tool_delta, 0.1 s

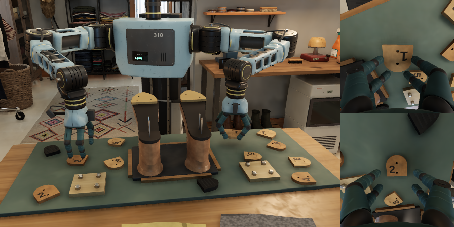R -278 439 816, 0 100 0, 4 0 100, 67, tips 19 -42 131, 19 41 131, -19 41 131, -19 -41 131. L 211 441 911, 0 100 0, 98 0 -18, 54, tips 19 36 131, 19 -35 131, -19 -22 130, -19 22 129. Base. Camera 1383, 0 37 93, 100 0 0

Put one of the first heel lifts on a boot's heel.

R500500500500500500501t500500500i500500500m500500500r500500500 L502502426500500496485t500491499i500513498m500500500r500500500
